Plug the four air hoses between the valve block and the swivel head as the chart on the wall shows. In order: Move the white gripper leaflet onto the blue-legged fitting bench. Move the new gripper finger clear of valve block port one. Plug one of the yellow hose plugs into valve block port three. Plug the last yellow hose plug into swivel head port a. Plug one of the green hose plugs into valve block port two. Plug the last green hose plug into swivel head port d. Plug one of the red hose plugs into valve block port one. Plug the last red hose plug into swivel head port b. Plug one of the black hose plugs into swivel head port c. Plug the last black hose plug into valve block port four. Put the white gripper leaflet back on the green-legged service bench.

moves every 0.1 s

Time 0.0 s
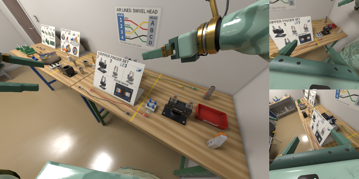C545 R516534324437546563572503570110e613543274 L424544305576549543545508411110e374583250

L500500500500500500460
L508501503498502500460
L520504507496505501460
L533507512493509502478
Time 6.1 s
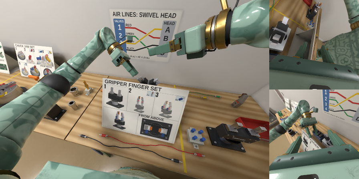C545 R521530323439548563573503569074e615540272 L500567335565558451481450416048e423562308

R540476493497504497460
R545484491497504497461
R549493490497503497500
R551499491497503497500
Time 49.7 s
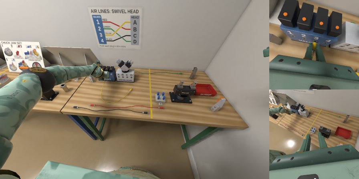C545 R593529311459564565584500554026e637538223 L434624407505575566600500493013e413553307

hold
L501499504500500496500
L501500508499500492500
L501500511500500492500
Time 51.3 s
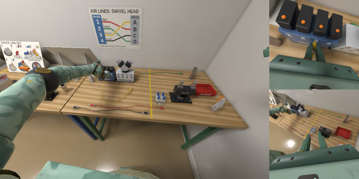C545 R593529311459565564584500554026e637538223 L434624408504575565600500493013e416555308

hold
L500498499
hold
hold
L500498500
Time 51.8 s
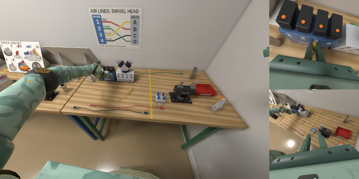C545 R593529311459564564584500554026e637538223 L434624408505575566600500493013e415554308

L500498500500501500513
L500498501
L500498500501500500500
hold
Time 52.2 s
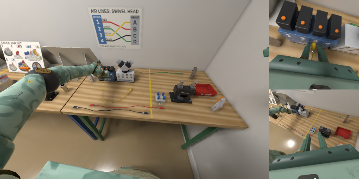C545 R593529311459564565584500554026e637538223 L434624409505575566600500492026e416555308

L499498499
L499490493
L499479486e479473496
L499466480
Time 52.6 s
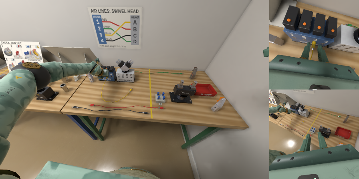C545 R593529311459564565584500554026e637538223 L434618405505575566600500492026e411549307

L501458477500502500500
L507454480500507499500
L513454484501513499500
L520456486501516499500
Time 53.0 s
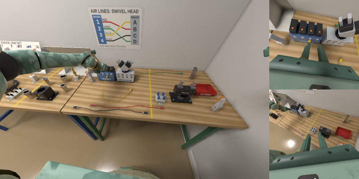C545 R593529311459564565584500554026e637538223 L437601398512574566599500483026e399536302

L527462484501517499500
L536474479501517499500
L542487475502517499500e497491497
L545498473502517498500
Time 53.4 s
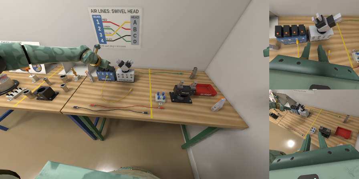C545 R593529311459564565584500554026e637538223 L453590389531572563590500457026e396530299

L544505473501517498500
L539517475501518498500
L534527479501518498500
L527537483501517498500
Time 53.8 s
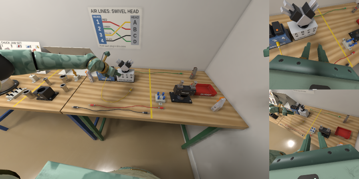C545 R593529311459564565584500554026e637538223 L469598379547570554576499435026e397534300

L521543486502516498500
L516546488502516498500
L515545489502515498500
L513539490502513498500
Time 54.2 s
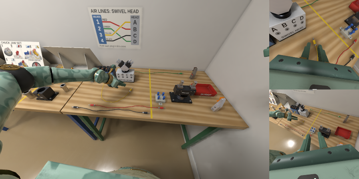C545 R593529311459564565584500554026e637538223 L477618375559568544560500420026e400548302

L510531492501510499500
L505519495501506499500
L502508498501503500500
L500502499500501500500
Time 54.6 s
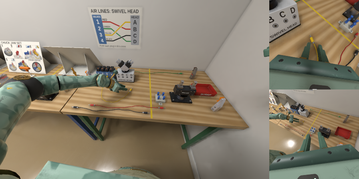C545 R593529311459564565584500554026e637538223 L479625373563567540553500415026e402558301

hold
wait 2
L500499500
hold
Le503490504
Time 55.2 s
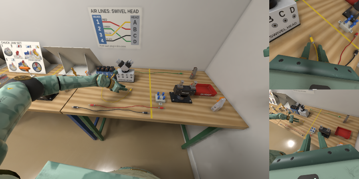C545 R593529311459564565584500554026e637538223 L479625373563567539553500415026e402558301

L500500499e506482507
Le507481507
Le507485506
L500500499e508486506
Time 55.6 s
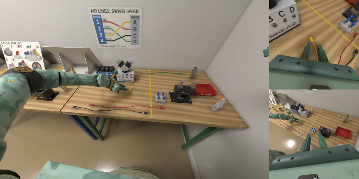C545 R593529311459564565584500554026e637538223 L479625373563567540553500415026e405551304

Le508486505
Le507489504
Le507490504
Le507491504
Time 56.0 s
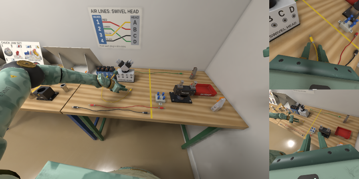C545 R593529311459564565584500554026e637538223 L479625373563567540553500415026e408547306

Le506492503
Le506493503
L500500499e507492503
Le507493503
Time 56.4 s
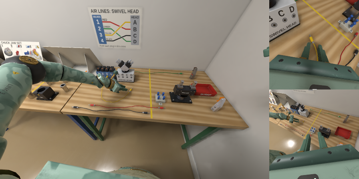C545 R593529311459564565584500554026e637538223 L479625373563567540553500415026e410543307

Le507493503
Le508492503
Le508493503
L501499500500497500500
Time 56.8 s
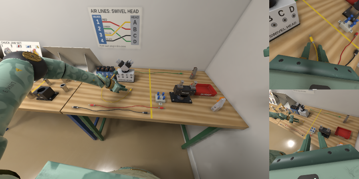C545 R593529311459564565584500554026e637538223 L479625373563567540554500416026e413540308

L502500499500493500500
L503500498500488500500
L505500498500484500500
L505500498500482500500e483525492
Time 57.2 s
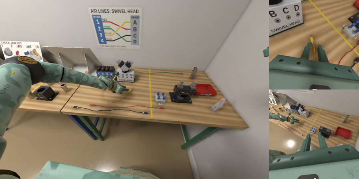C545 R593529311459564565584500554026e637538223 L481626373554567551569500427026e410543307

L504499499500482500500e486528492
L503499499500482500500e493526494
L504499498501482500500
L503499498501484500500
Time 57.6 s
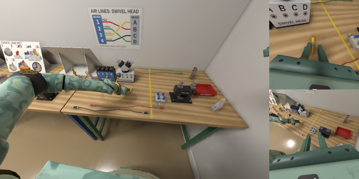C545 R593529311459564565584500554026e637538223 L482626372539567563585500448026e407554305

L503499499501487500500
L502500499501492500500
L501500499500496500500
L500500499500498500500
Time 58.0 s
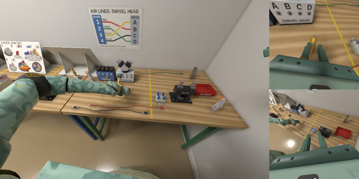C545 R593529311459564565584500554026e637538223 L483626371532567567590500457026e408558305

hold
hold
L505505509
L509510518500501500500
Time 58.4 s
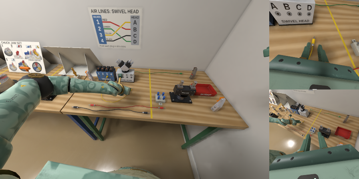C545 R593529311459564565584500554026e637538223 L484627374532567567590500457026e410558305

L510513522
L509513520500501500500
L506515513500501500500
L502517506
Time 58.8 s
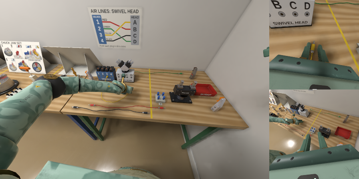C545 R593529311459564565584500553026e637538223 L487633381532567567590500456026e418561307

L500514502
L500509500500500500492
L500506499
L500504500
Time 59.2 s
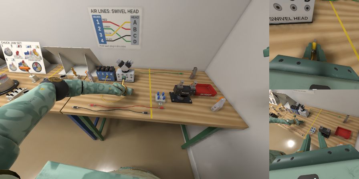C545 R593529311459564565584500554026e637538223 L487638381533567567590500456018e420564307

hold
hold
L499500500500500500483
hold
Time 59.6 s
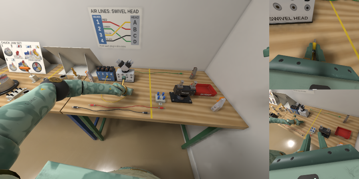C545 R593529311459564565584500554026e637538223 L487638382533567567590500456013e421565307

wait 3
L500500499500500500510
L500500499500500500505
hold
hold
